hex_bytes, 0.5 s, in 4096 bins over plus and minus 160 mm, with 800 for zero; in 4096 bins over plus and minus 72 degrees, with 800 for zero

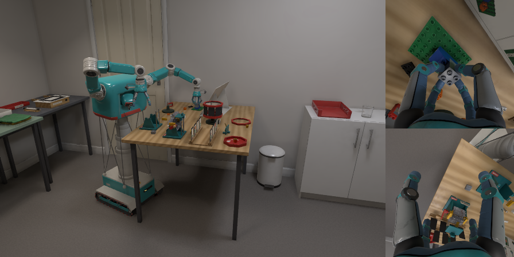R -348 441 1722, -1 100 0, 53 0 85, 126, tips 0 -73 123, 72 0 123, 0 72 123, -72 0 123. L 38 652 2500, 1 100 1, 91 0 -41, 31, tips 0 22 122, 22 0 122, 0 -22 122, -22 0 122. Base. Camera 714, 0 34 94, 100 0 0

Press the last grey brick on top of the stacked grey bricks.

8008008008008008000008008008008008008008008008008008008008037FF7F4800800800A5D80083C80E84580080E8007B78107BB80080D800800800
